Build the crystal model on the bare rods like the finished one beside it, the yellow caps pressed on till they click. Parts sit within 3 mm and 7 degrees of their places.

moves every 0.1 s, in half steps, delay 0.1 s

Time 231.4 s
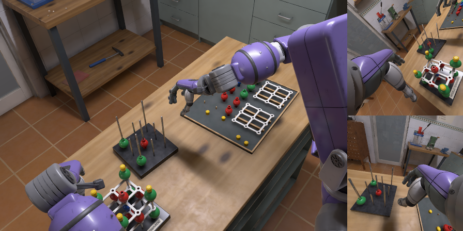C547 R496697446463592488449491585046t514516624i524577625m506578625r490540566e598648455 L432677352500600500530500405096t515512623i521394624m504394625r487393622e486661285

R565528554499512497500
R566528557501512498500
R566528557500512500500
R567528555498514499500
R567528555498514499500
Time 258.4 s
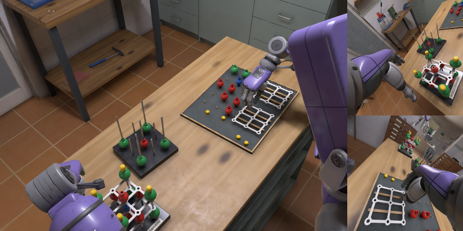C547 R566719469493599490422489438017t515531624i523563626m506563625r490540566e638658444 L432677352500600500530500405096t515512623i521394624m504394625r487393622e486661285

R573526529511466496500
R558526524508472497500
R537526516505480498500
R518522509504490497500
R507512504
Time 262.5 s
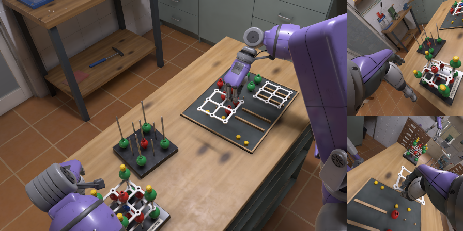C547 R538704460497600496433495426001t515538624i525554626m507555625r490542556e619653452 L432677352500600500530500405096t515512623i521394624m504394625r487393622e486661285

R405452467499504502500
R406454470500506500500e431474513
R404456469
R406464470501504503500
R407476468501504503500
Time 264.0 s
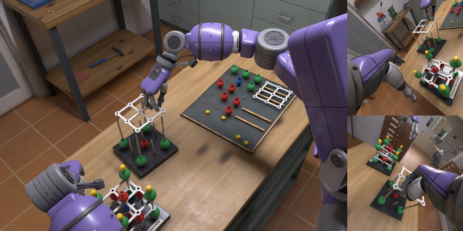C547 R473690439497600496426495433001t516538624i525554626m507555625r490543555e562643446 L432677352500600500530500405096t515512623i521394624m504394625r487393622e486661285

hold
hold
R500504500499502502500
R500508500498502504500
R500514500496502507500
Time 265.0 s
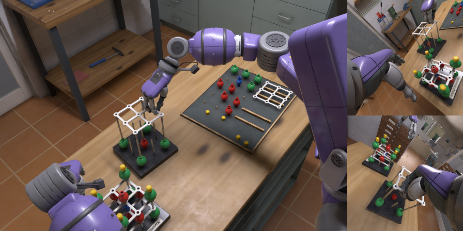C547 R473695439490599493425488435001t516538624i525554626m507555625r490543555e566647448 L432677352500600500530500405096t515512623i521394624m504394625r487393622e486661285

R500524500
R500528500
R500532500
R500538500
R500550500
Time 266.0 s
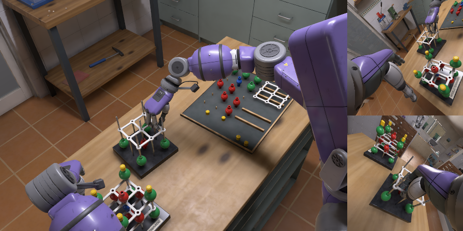C547 R473716439490599493425488435001t516538624i525554626m507555625r490543555e564656447 L432677352500600500530500405096t515512623i521394624m504394625r487393622e486661285

R501538498t503520492i496488495m499490495
R500532500
R500520500
hold
hold
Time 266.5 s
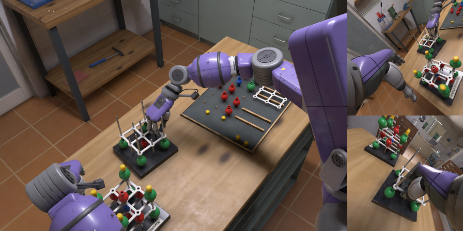C547 R473723439490599493425488435001t515538624i523554626m507555625r490543555e563660446 L432677352500600500530500405096t515512623i521394624m504394625r487393622e486661285

hold
Rt501510497i499494498m499495498
Rt500499500i500499500m500499500
Ri500501500m500501500
Rt500499500i500502500m500502500
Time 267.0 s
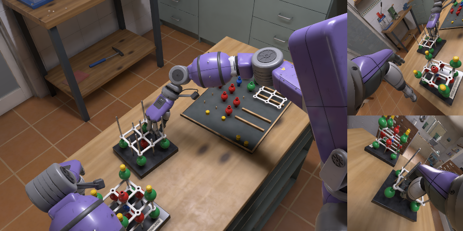C547 R473722439490599493425488435005t515536624i523555626m507556626r490543555e563660446 L432677352500600500530500405096t515512623i521394624m504394625r487393622e486661285

Rt500499499m500502499
Rt501498500i500503500m500502500
Rt500495500i500505500m500505500r500498504
Rt500496501m500504500r500497506
Rt500498501r500497507
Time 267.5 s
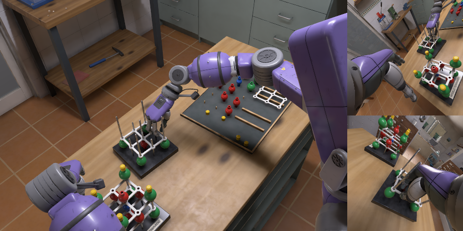C547 R473722439490599493425488435014t515532624i523561626m507561625r490541559e563660446 L432677352500600500530500405096t515512623i521394624m504394625r487393622e486661285

Rr500499506
Rr500500504
Ri501500499r500500503
hold
hold
hold
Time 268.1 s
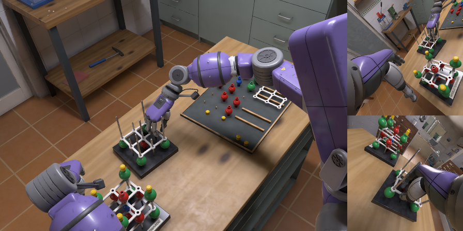C547 R473722439490599493425488435015t515532625i524561625m507562625r490540566e563660446 L432677352500600500530500405096t515512623i521394624m504394625r487393622e486661285

R500482500t500495499i500505500m500505500
R500462500
R500434500
R500412500e506454505
R501396503e507446504
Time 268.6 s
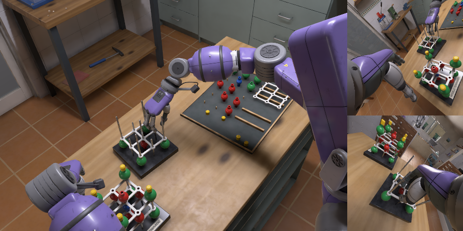C547 R473710439489599493425488435024t515527624i524566625m507567625r490540566e565653448 L432677352500600500530500405096t515512623i521394624m504394625r487393622e486661285

R506396505498502499500e512448503
R526424524499510497500e532464511
R547458545499520497500
R559490558499524497500
R564512560499526497500
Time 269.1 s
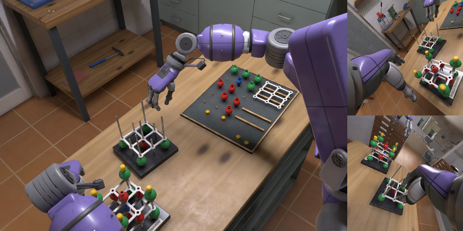C547 R481693447490599494418488444025t515527624i524566625m507567625r490540566e576645451 L432677352500600500530500405096t515512623i521394624m504394625r487393622e486661285

R565520563501528498500
R565522563500528500500
R565522563498528499500
R565524563499528497500e566506506
R562522559501526498500e561504503
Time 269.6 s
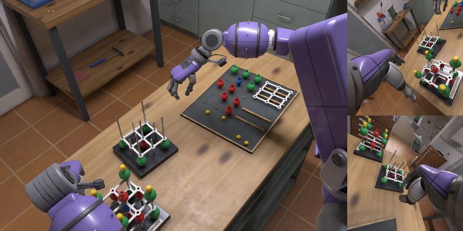C547 R500699465490599496405489470025t515527624i524566625m507567625r490540566e595648455 L432677352500600500530500405096t515512623i521394624m504394625r487393622e486661285

R564522560501528498500e560506500
R566522561499528497500e557514497
R563520562499528497500
R565526563500528496500
R563522562501526498500
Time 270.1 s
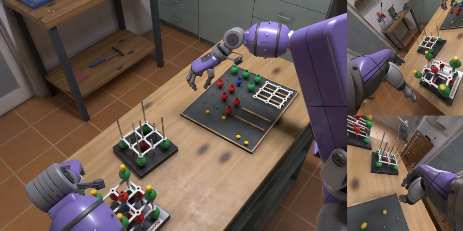C547 R516705480491600498401491493025t515527624i524566625m507567625r490540566e610651454 L432677352500600500530500405096t515512623i521394624m504394625r487393622e486661285

R566522561501528498500
R566522561501528498500
R565522563501528498500
R565522563499528497500
R563522562499528497500
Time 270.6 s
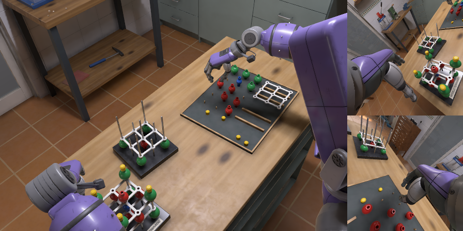C547 R533711496493600500402493518025t515527624i524566625m507567625r490540566e620654452 L432677352500600500530500405096t515512623i521394624m504394625r487393622e486661285

R565522563501528498500
R564522560501526498500
R564522560499528497500
R563524562500528496500
R559520558502526496500
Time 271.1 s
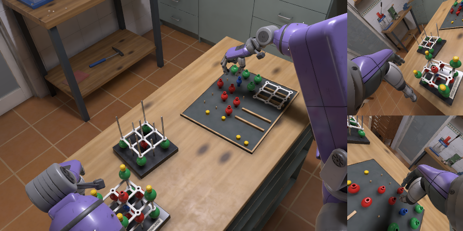C547 R551716513495600501410495542025t515527624i524566625m507567625r490540566e624655450 L432677352500600500530500405096t515512623i521394624m504394625r487393622e486661285

R549516546501520498500
R535512533500514500500
R516506517500508500500
R505502507
hold
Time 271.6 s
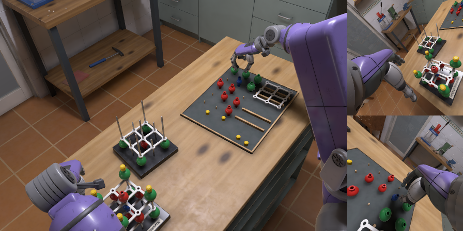C547 R559719520496600502415496553025t515527624i524566625m507567625r490540566e624655450 L432677352500600500530500405096t515512623i521394624m504394625r487393622e486661285

hold
R498514499501500498500
R499528497
R499544497
R500552500502498501500
R500546500
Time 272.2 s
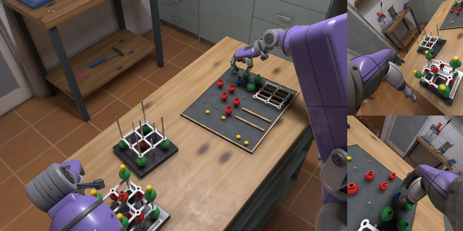C547 R558726520497600502415496552025t515527624i524566625m507567625r490540566e621656451 L432677352500600500530500405096t515512623i521394624m504394625r487393622e486661285

R500532500
R500516500
R500506500
hold
hold
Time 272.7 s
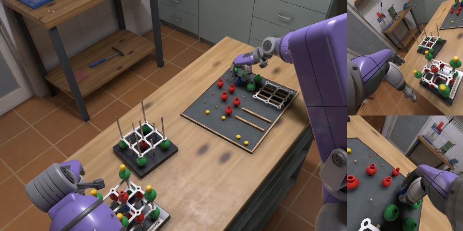C547 R558732520496600503415495552025t515527624i524566625m507567625r490540566e619656452 L432677352500600500530500405096t515512623i521394624m504394625r487393622e486661285

Rt500502500i500498500m500497500
Rt500504500i500496500m500495500
Rm500495500
Rt500503500i500496500m500495500
Rt500503500i500496500m500495500
Ri500496500m500495500
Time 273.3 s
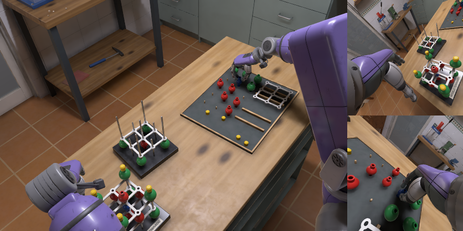C547 R558732520496600503415495552014t515531624i524561625m507559625r490540566e619656452 L432677352500600500530500405096t515512623i521394624m504394625r487393622e486661285

Rt500503501i500496501m500495500
Rt500503501i500496501m500494500
Rt500504500i500494500m500494500
Rt500500499i500493499m500500499
Rt500506498i499497499m499497498
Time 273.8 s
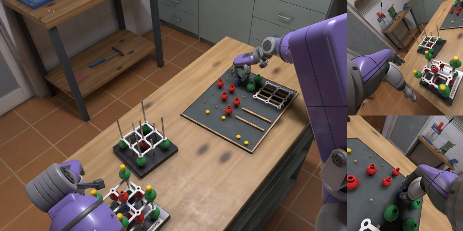C547 R558732520496600503415495552006t516533625i524553626m507555626r490540566e619656452 L432677352500600500530500405096t515512623i521394624m504394625r487393622e486661285

Rt500511497i499498498m499495497r500501498
R500498500t500512497i499498498r500500497
R500484500t500508498
R500464500r500500497
R497438496r500500497
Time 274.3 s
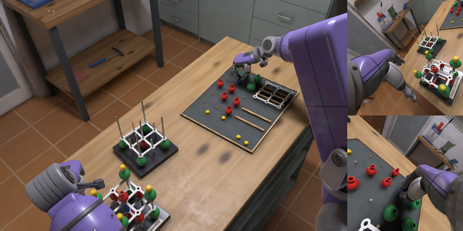C547 R558728520496600503415495552003t516535624i524553625m506555626r490540563e621656451 L432677352500600500530500405096t515512623i521394624m504394625r487393622e486661285

R491420491
R468424474r500501497
R445438453
R428454438
R423466434498502499500t500508497i499497499m500494497r500501498
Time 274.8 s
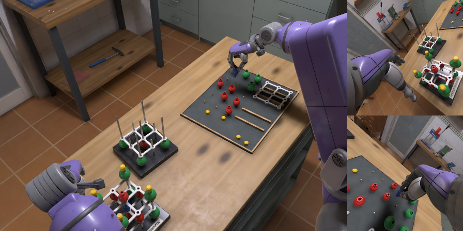C547 R548711511496600503415495552003t516535624i524553625m506555626r490541559e626654450 L432677352500600500530500405096t515512623i521394624m504394625r487393622e486661285

R421472430t500510497m500493497r500501498
R420474432t500511497i499496499r500501498
R420474432r500501499
R421474430m499492496r500501499
R422474431
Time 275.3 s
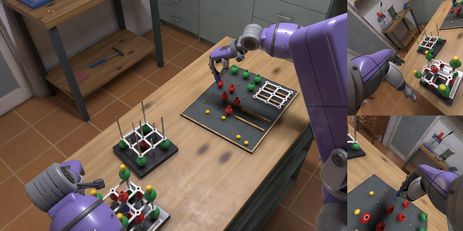C547 R527704493497600502415496553003t516536624i524553625m507555626r490543556e619653452 L432677352500600500530500405096t515512623i521394624m504394625r487393622e486661285

R421474430
R420472432e446488514
R421474433
R423472434t499509497i499497499m499493497
R422474431500502500500t499507498i499498499m499494497
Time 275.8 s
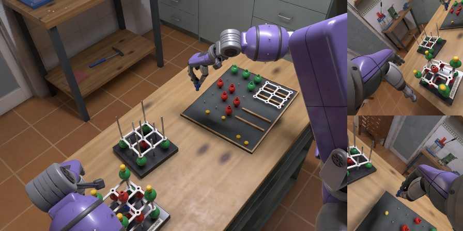C547 R506697475497600502415496553003t515536624i524553625m507555626r490543556e604651455 L432677352500600500530500405096t515512623i521394624m504394625r487393622e486661285

R421472433
R423474434
R422474431e422478491
R422474431e422478487
R420472432e418476480
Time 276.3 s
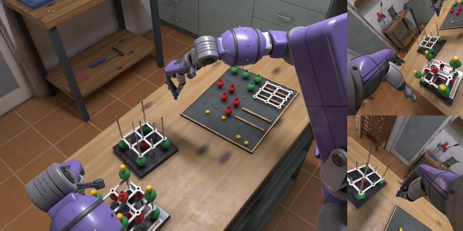C547 R485689457497600502416496553003t515535625i523553625m506555626r490543556e583646453 L432677352500600500530500405096t515512623i521394624m504394625r487393622e486661285

R421474433
R420470432501500503500
R425476435
R427482435
R435490442
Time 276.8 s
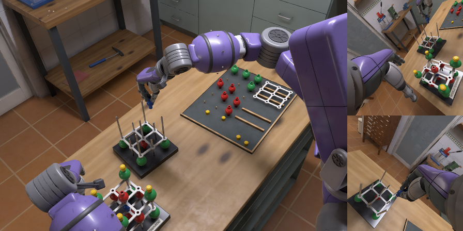C547 R465683439496600502416496554003t515535625i523553625m506555626r490543556e561642444 L432677352500600500530500405096t515512623i521394624m504394625r487393622e486661285

R455508460e454494471
R480524481
R495518496499502502500
R500510500
R500500500500500500500
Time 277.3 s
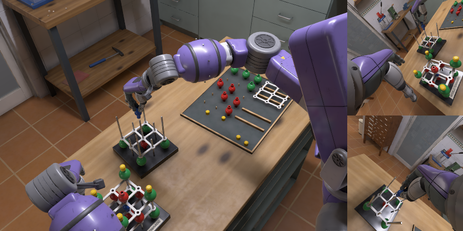C547 R459686434496600502416495554003t515535625i523553625m506555626r490543556e554642441 L432677352500600500530500405096t515512623i521394624m504394625r487393622e486661285

hold
R500500500
R499504502501500498500
R497506501501500494500
R496508498502500492500
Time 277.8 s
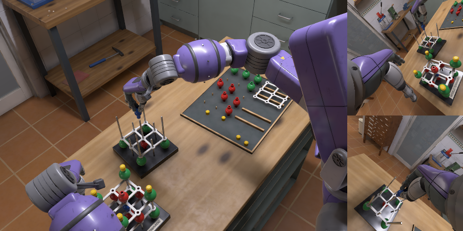C547 R459687434498600503416497554003t515535625i523553625m506555626r490543556e553642440 L432677352500600500530500405096t515512623i521394624m504394625r487393622e486661285

R496510498502500492500t499507498i500499500
R498516499
R500520500
R500528500
R500536500
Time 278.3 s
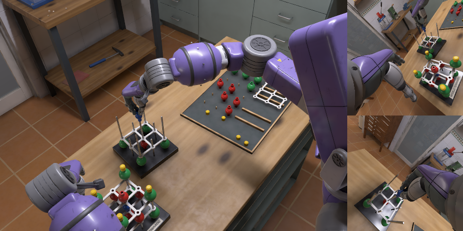C547 R458691434502600503416500554004t515535625i524553625m506555626r490543556e551644439 L432677352500600500530500405096t515512623i521394624m504394625r487393622e486661285

R500556500
R500572500t499508497
R500578500e497530501
R501574498t499509497i499497499m500493497e496526498
R501556498m500492496
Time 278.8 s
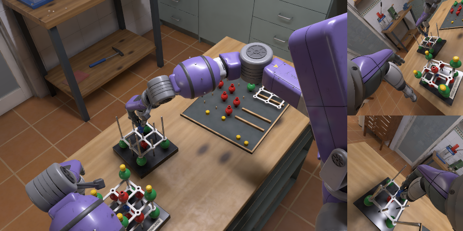C547 R458709434502600504416500554003t514536624i524553625m506555626r490543556e551651439 L432677352500600500530500405096t515512623i521394624m504394625r487393622e486661285

R501536498t500510497
R501522498m499492496
hold
Rt501510497
hold
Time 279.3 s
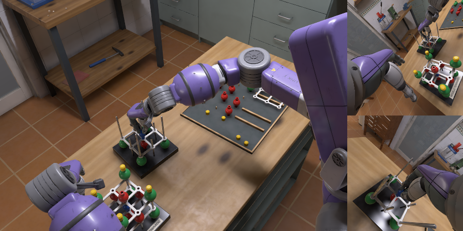C547 R458715434502600503416500554003t514536624i523553625m506555626r490543556e551654439 L432677352500600500530500405096t515512623i521394624m504394625r487393622e486661285

Rt501507498i500498499m499493497
Rt500502499i500499500m500498499
Rt500499500i500501500m500501500
Rt500499500i500501500m501502500
Rt500498500i500502500m500502500
Rt500497500i500503500m500502500
Rt500494500i500508500m500507499r500499502
